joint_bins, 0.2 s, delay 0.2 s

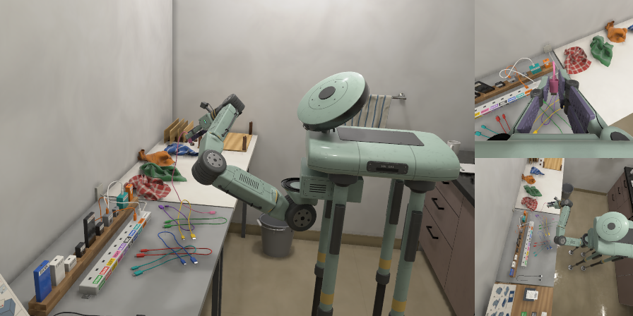R joints -20 115 57 106 -74 -97 120, 683 -312 1202, 74 -26 -62, -41 -91 -10, 16. Torso joints 619. Base. Camera 281 1556 1734, 10 -94 -31, -99 -12 4

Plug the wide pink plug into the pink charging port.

131 130 115 119 141 129 157 0 128 128 128 128
